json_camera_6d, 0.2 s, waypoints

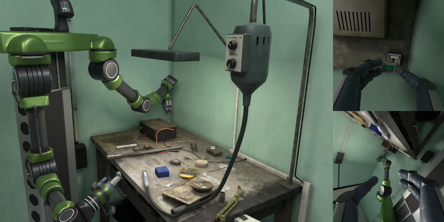R -214 265 1093, 15 -25 96, -79 55 27, 45, tips 0 -31 145, 12 30 147, -12 31 147. L -3 -4 2085, 0 97 22, -47 -20 86, 27, tips 0 22 145, 12 -22 146, -12 -21 146. Base. Camera 645, 1 -97 -25
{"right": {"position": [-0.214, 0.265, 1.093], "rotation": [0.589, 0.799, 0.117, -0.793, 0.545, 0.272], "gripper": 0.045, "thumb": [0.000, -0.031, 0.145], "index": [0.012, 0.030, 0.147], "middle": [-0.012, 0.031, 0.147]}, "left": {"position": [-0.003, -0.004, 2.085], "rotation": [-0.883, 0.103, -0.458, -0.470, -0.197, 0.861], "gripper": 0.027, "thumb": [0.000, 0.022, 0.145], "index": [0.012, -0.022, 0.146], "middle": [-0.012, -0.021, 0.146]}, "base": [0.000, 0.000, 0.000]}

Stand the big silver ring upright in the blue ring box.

{"right": {"position": [-0.214, 0.265, 1.094], "rotation": [0.590, 0.799, 0.118, -0.793, 0.546, 0.272], "gripper": 0.046, "thumb": [0.000, -0.031, 0.145], "index": [0.012, 0.030, 0.147], "middle": [-0.012, 0.032, 0.147]}, "left": {"position": [0.004, 0.010, 2.110], "rotation": [-0.881, 0.105, -0.462, -0.474, -0.185, 0.861], "gripper": 0.012, "thumb": [0.000, 0.007, 0.140], "index": [0.012, -0.010, 0.143], "middle": [-0.012, -0.006, 0.140]}, "base": [0.000, 0.000, 0.000]}
